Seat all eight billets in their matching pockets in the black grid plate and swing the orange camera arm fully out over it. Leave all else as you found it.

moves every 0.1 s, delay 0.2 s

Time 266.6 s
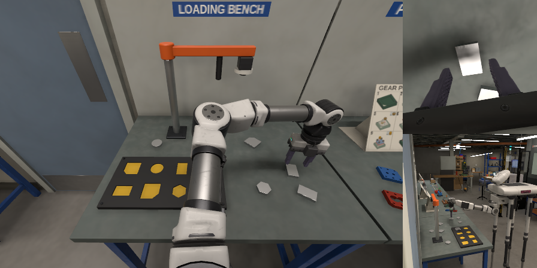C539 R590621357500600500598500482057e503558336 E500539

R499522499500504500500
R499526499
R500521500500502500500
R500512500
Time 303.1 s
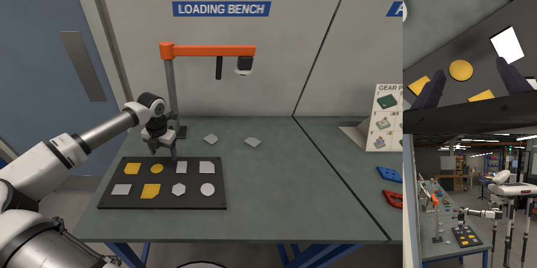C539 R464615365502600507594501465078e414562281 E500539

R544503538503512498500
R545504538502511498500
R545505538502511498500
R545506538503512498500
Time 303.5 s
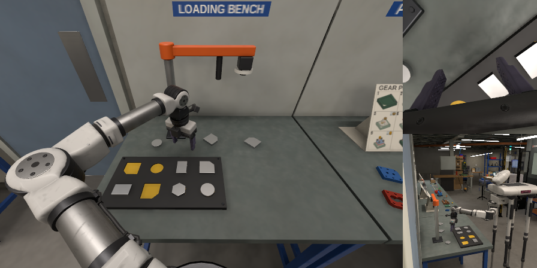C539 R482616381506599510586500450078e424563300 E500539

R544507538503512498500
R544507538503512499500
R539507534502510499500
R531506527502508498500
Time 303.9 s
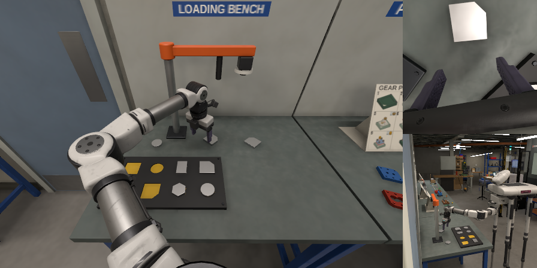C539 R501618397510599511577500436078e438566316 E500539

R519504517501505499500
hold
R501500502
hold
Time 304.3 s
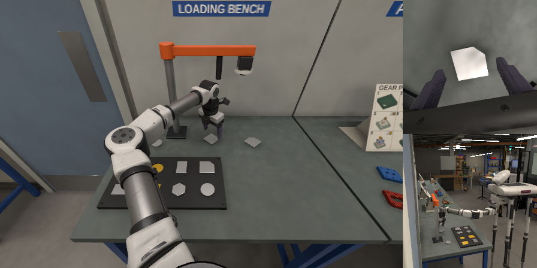C539 R512620406512599512570500428078e452568326 E500539

hold
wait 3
R499499500
hold
hold
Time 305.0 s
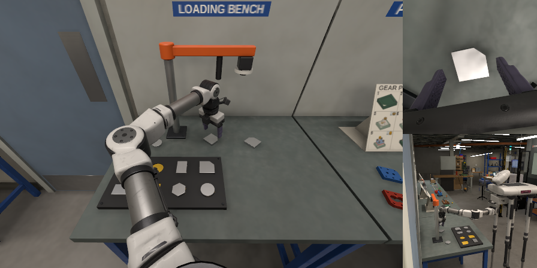C539 R512620406512599512570500429078e452568326 E500539

hold
R500512500501501499500
R500524500
R499528500
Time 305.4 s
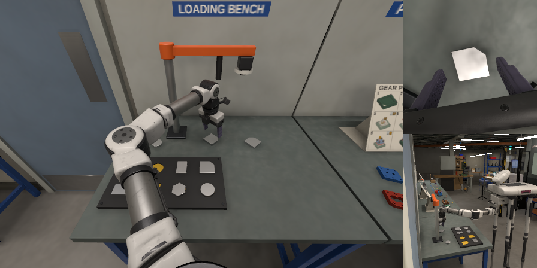C539 R512620406512598512570500429078e452568326 E500539

R500522499
R501512499
hold
hold
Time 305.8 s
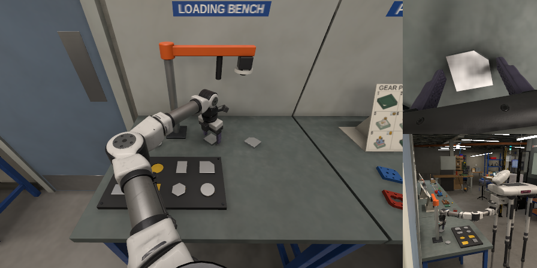C539 R512630406513598513569500428078e450573326 E500539

R500500500500500500471
hold
hold
hold
hold
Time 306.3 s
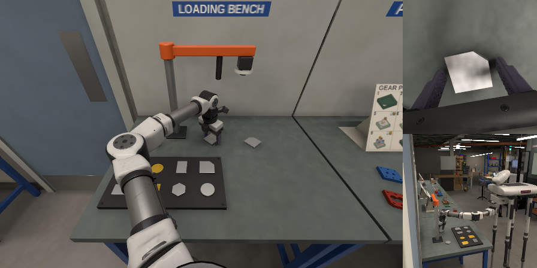C539 R512631406513598513569500428069e450574326 E500539

hold
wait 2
R500488500
R498477499
R491471490500503501500
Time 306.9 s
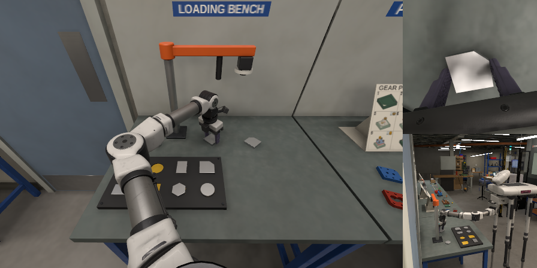C539 R512630406513598513569500428059e450574326 E500539

R482473479499507500500
R472478468499510500500e467494476
R466484461499512500500
R463489457499513500500
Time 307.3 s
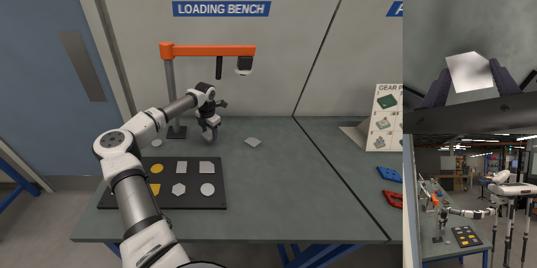C539 R507619401514598512565500424059e446569323 E500539

R463492456499514500500
R462494456499514500500
R462496456499514500500
R462498456499513500500
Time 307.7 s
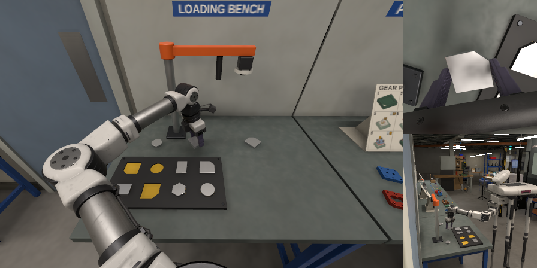C539 R492615383515598509549501413059e430568309 E500539

R463500455499513500500
R462503455500514500500
R462504456500514500500
R462506456499514500500
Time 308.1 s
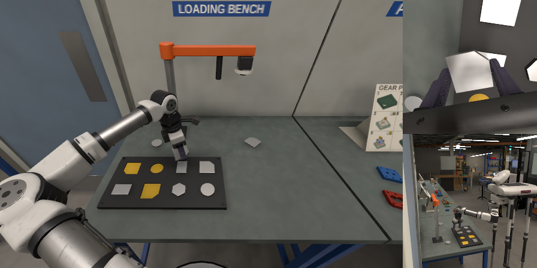C539 R476614365517598507532501405059e417569290 E500539

R463508456499514500500
R463509456499514500500
R463509457499513500500
R470508465499511500500
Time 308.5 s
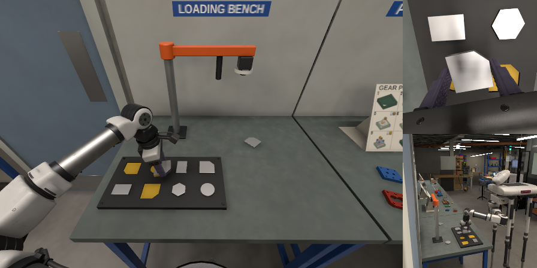C539 R461617348517598504513502401059e409574269 E500539

R478507474499508500500
R489504487
R496501495
hold
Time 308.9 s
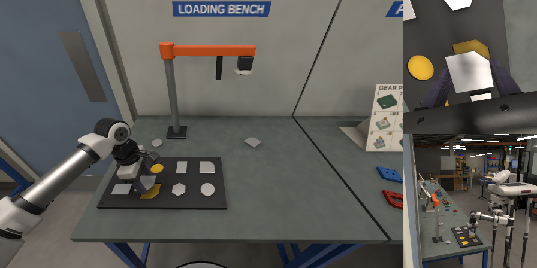C539 R449620335518598501499501400059e406578252 E500539

R500500500
R501501500
R507504500499500499500
R513507499498500498500
R512510499498500498500e500511505
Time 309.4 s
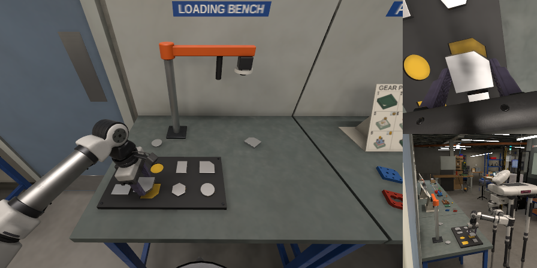C539 R449621334518598501499501400059e406578251 E500539

R506511499499500498500e501511504
R502510500
R500507500
R499505501
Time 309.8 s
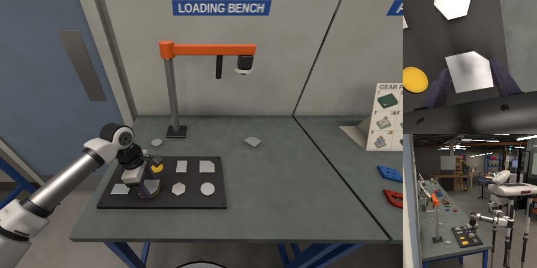C539 R453624334520598498499499400059e406581253 E500539

R498503502
R499502501501500502500
R500502500503500503500
R501502500503500503500
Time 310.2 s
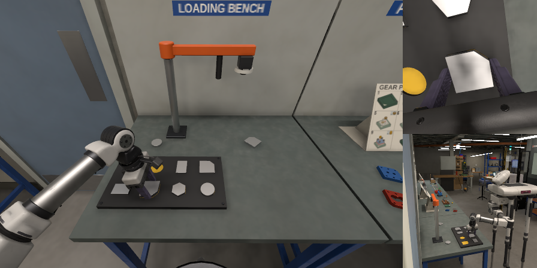C539 R453626334520598498499499400059e406582253 E500539

hold
hold
hold
R500501500500500500514
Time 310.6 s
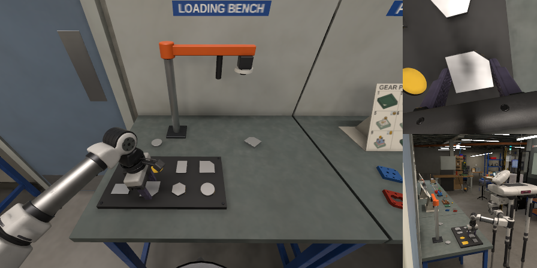C539 R453627334517598502499502400059e406582252 E500539

hold
hold
hold
hold
hold
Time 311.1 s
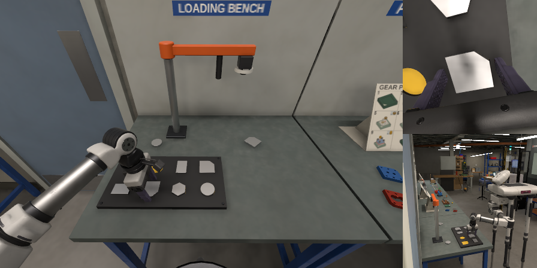C539 R453627334517598502499502400073e406582252 E500539

R499493500
R499482500
R508477503500499500500
R522481508500497501500
R536487515500494502505
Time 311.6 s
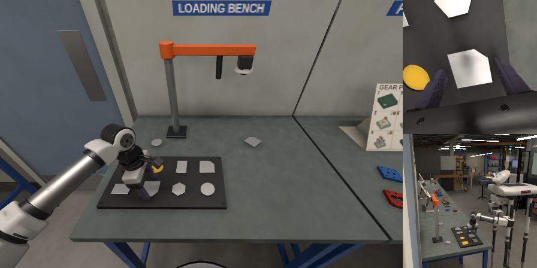C539 R453622334517598502499502400073e406581252 E500539

R545490520500492502500
R549493522500492502500
R550494523500492502500
R550495524500491502500
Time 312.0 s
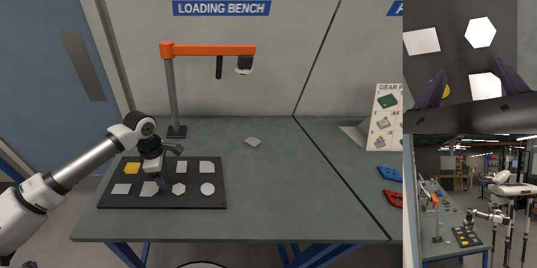C539 R468617341515599503508501400073e408574264 E500539

R550495525500491502500
R549496525500491502500
R548497526500491501500
R548498527500492501500
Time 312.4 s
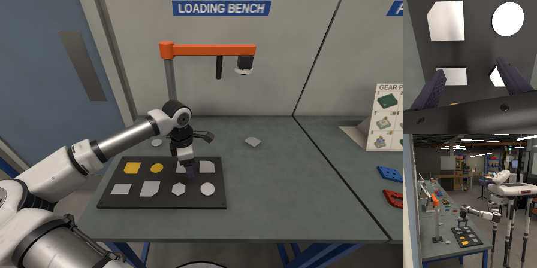C539 R489615350511599503520501402078e415567285 E500539

R548499529500492502500
R547500529500491502500
R547501530500491502500
R546502530500491502500
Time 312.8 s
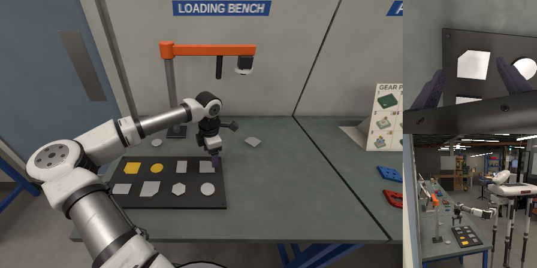C539 R509614361508600503532500405078e429562306 E500539

R546502531500492501500
R544503532500492501500
R544504533500492502500
R543505534500491502500
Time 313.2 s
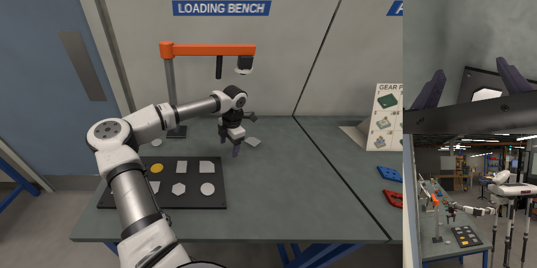C539 R528615374505600503544500410078e447560322 E500539

R543505535500491501500
R541506536499491501500
R541507536499492502500
R536506532500493502500
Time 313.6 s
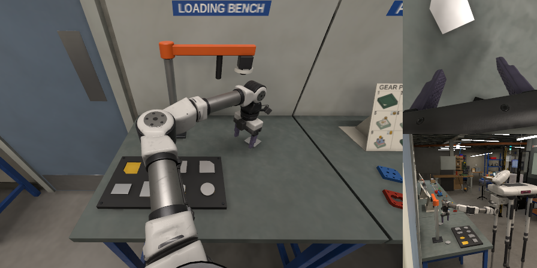C539 R547617388502600501555500416078e469561332 E500539

R528505526500494501500
R517503517
R507502508
R500501503501500500500
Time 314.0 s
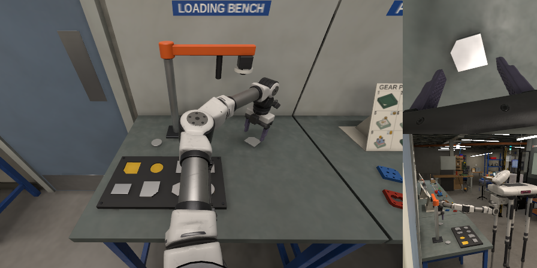C539 R560619400500600499563500422078e493564337 E500539

hold
hold
R500500500
R500502500
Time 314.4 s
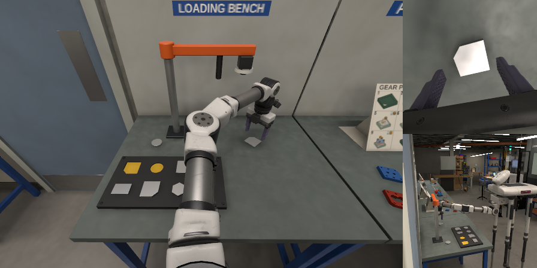C539 R561620401500600500563500422078e497565337 E500539

R500513499500498500500
R499524498500496500500
R499527498
R500522499
R500513500
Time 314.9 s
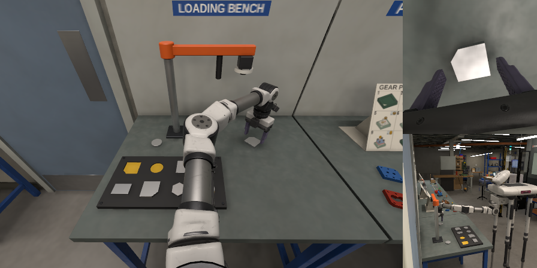C539 R561626400500600500566500425078e496567338 E500539

hold
hold
R500499500500499500471
hold
R500500500500500500500
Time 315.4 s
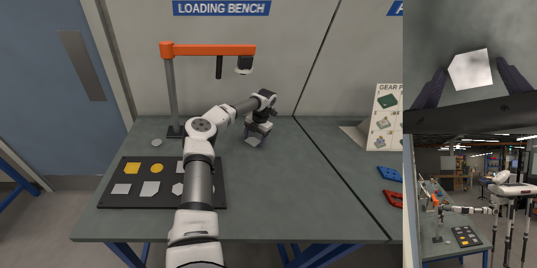C539 R561631400500600500566500425078e495570338 E500539

hold
hold
hold
hold
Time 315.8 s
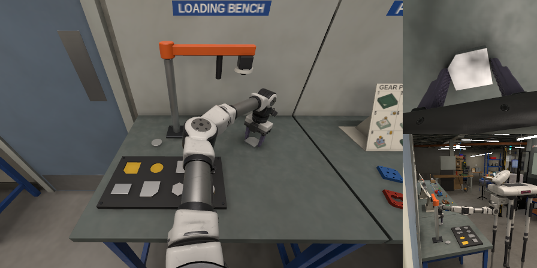C539 R561631400500600500566500425060e495570338 E500539

hold
R500488500
R498477498500499500500
R490471492500494500500
R478474484500487500500
R466478477500480500500
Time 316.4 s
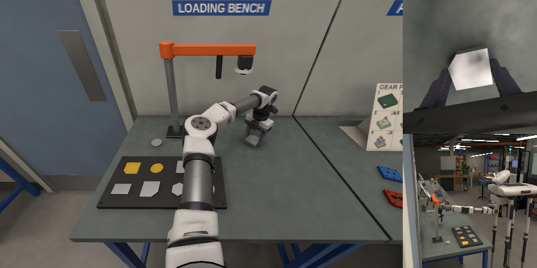C539 R561626400500600500567500425059e495567338 E500539

R458484472500476500500
R454490470500474500500
R452493470500473500500e445491482
R451494471499472500500
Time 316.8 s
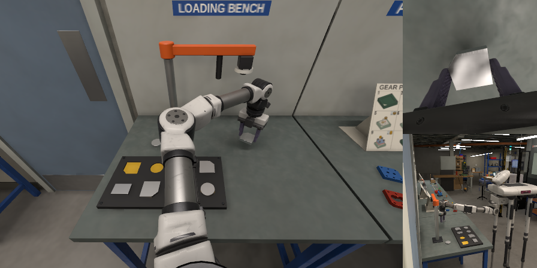C539 R549617392500600501583501444059e478560335 E500539

R450495472499471500500
R449496474499471500500
R448497476500472500500
R447497477500472500500
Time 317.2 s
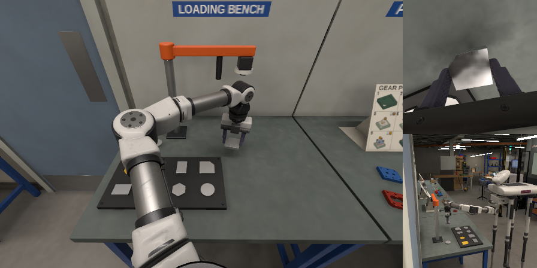C539 R529615380499600500598501480059e456557326 E500539

R446498479499471500500
R446499481499471500500
R446500482499471500500
R446501484500472501500
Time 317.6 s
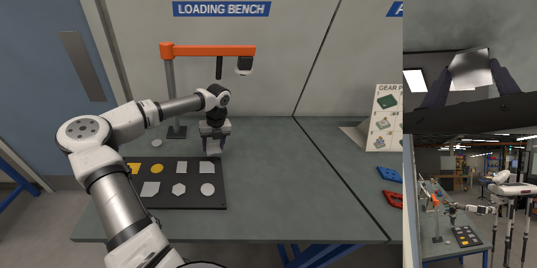C539 R507614371499600500598501521059e438553312 E500539

R445502486500472501500
R445503487500472500500
R444504489499472500500
R444504491499472500500e482502468
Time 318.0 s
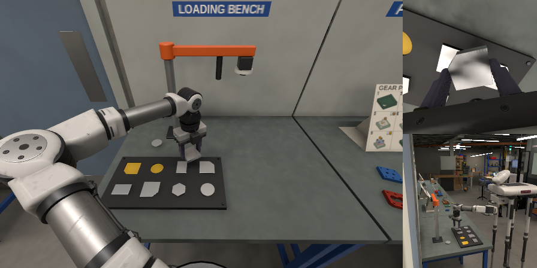C539 R485615364499600499581501558059e426551297 E500539

R444505493500472500500e484503469
R445506494500472501500e487502472
R444506495500473501500
R444507497500473500500
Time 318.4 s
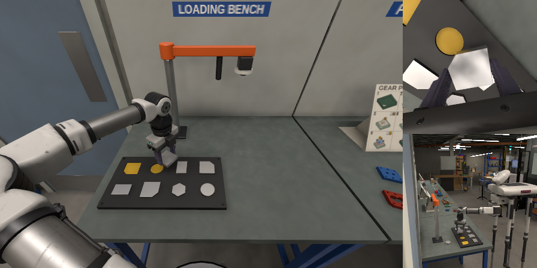C539 R461617361500600498552501585059e418551283 E500539

R446507499500474500500
R455506500500479501500
R468504500500485501500
R483502500500492501500
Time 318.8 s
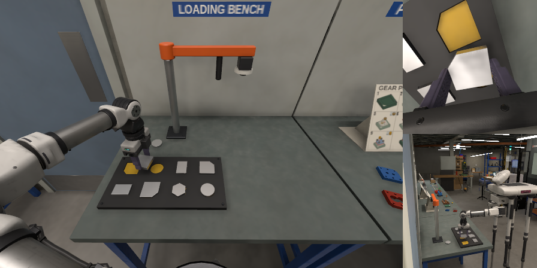C539 R439620360501600498516502599059e414552274 E500539

hold
R500499500500500500500
hold
R499501500
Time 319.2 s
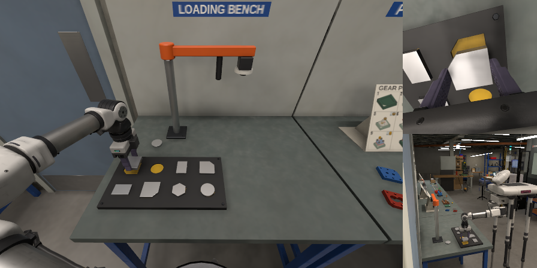C539 R430621360501600498501502600059e413553272 E500539

R495509501502500502500
R491517502504500503500
R492516501503500503500
R497510500
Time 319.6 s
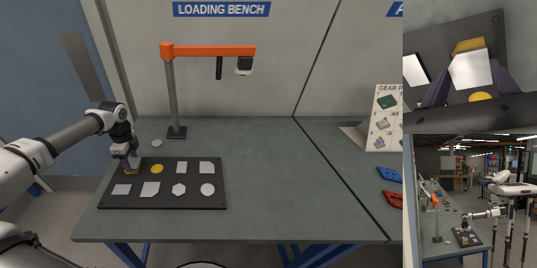C539 R428623360499600500501500600059e413553272 E500539

R501505499
R502503498
R501502499498500498500
R501503500497500496500
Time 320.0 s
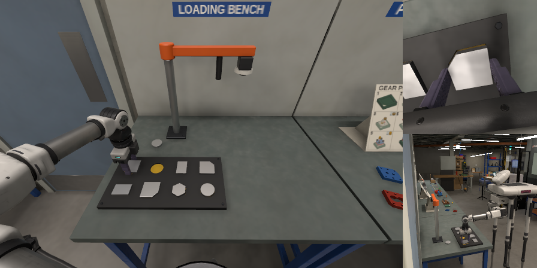C539 R427627360497600501501499600059e412555271 E500539

R501502500497500497500
R501501500
hold
hold
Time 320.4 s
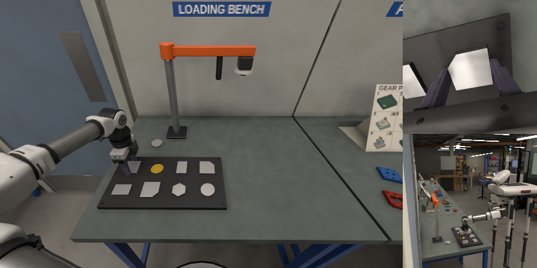C539 R427628360501600498501502600059e412557272 E500539

R501501500500500499514
hold
hold
hold
hold
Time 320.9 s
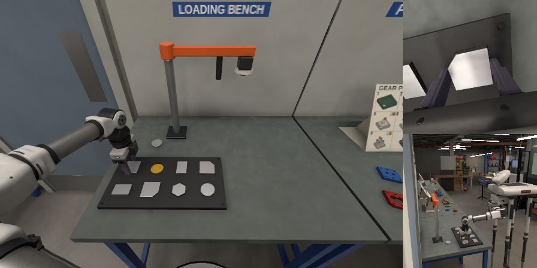C539 R427628360501600499501501600060e412557272 E500539

hold
R499494500
R499482500
R502476507
